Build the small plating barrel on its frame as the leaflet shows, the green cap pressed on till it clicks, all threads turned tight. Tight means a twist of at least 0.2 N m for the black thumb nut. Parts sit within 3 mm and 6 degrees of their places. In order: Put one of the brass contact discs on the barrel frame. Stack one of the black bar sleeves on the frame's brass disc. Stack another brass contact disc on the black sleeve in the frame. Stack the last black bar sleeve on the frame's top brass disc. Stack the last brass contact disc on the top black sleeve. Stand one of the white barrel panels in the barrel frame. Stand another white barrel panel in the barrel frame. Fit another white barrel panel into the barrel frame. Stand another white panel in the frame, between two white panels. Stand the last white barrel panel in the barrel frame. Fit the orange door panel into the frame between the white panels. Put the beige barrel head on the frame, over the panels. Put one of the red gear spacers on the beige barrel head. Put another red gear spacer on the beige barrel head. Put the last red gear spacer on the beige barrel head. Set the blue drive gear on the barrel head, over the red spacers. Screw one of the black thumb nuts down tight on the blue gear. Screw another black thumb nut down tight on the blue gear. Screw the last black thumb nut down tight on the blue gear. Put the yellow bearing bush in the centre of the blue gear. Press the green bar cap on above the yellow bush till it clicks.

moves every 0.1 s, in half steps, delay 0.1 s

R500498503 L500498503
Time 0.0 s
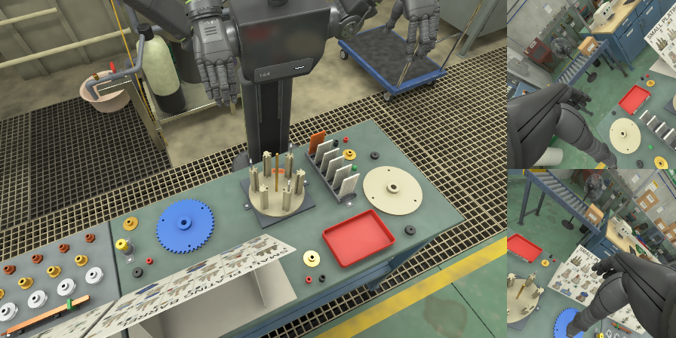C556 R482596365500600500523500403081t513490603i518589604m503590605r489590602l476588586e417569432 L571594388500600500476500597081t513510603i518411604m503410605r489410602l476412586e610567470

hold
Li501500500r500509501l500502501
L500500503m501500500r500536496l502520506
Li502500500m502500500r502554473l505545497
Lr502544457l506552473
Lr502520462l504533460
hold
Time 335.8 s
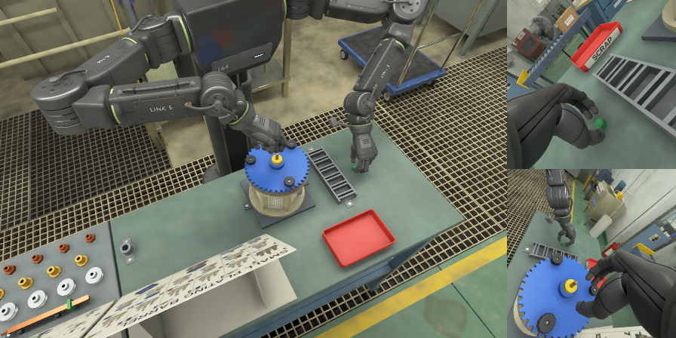C556 R497641361499600502599501488034t513516605i520563605m506562605r492534555l482533550e400598360 L573703386500600500477500597024t513479604i520442605m505443605r492466555l483467550e602620464

R387426468e404500556 L498510501
R391430470e416504555 Lt500496500i500504500m500504500
R401436473 Li500504500m500504500
R419446477 Lt500497500i500504500m500504500
R435458482 Lt500497500i500504500m500504500
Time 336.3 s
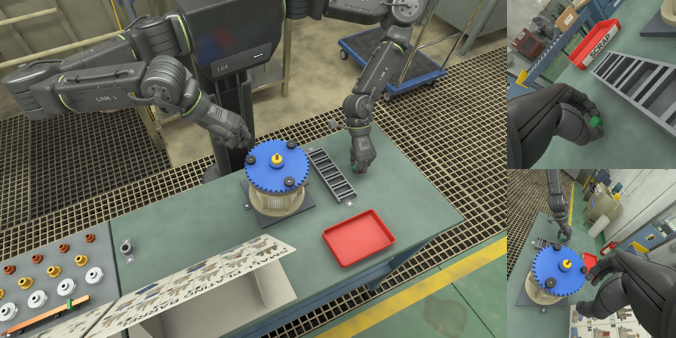C556 R477628355499600502599501489034t513516604i520563605m506562605r492534555l482533550e383598370 L572704386500600500477500597013t513474604i520449605m505449605r492466555l483467550e602621464

R459472489 Lt500497500i500504500m500504500
Lt500501500i500499500m500504500
Lt500497499i500501499m500500499
Lt501492498i499503499m500502499r500500498l500500498
Lm500501499
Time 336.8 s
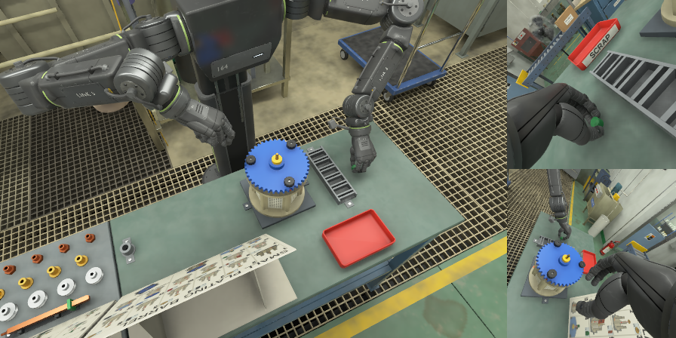C556 R472624353499600502599502489034t513516604i520563605m506562605r492534555l482533550e380599372 L572704386500600500477500597010t513473604i520450605m505451605r492466555l482467550e602621464

Lt500494498r500500497l500500498
Li499504499m500503499l500500498
Lr500500498
Lr500500498l501500498
Lt500494499r500500498
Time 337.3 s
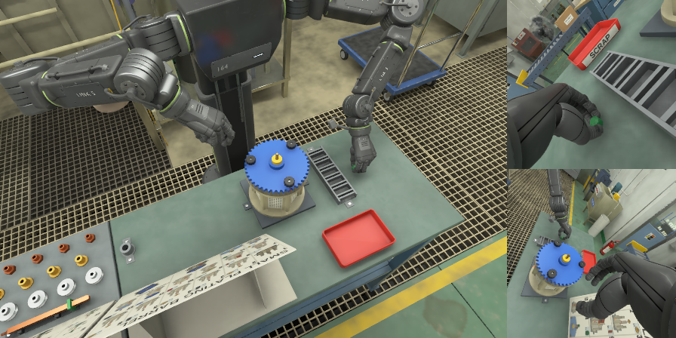C556 R472624353499600502599502489034t513516605i520563605m506562605r492534555l482533550e380599372 L572704386500600500477500597009t513472604i520450605m505451605r492466552l482467547e602621464

L498498501r500500498l500499498
Lt500493498r500500498
Ll500499498
Lr499499498
Lm500503498
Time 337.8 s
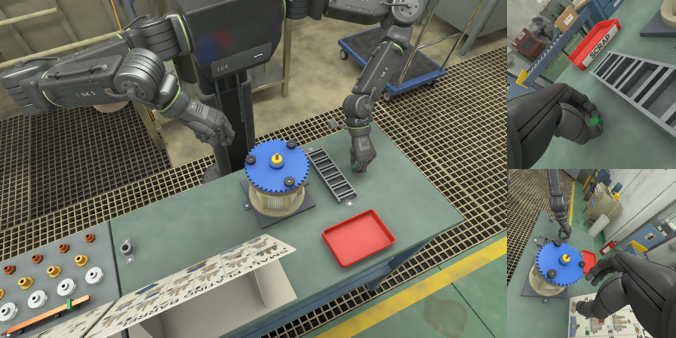C556 R472624353499600502599502489034t513516604i520563605m506562605r492534555l482533550e380599372 L572704386500600500477500597009t513472604i520450605m505451605r492466549l482466544e602621464

Li500504498m500504498l500499499
L498490501t500493498r500499499
L496472501t500492498
L485448497i499504499r500499499
L465428491r500499499
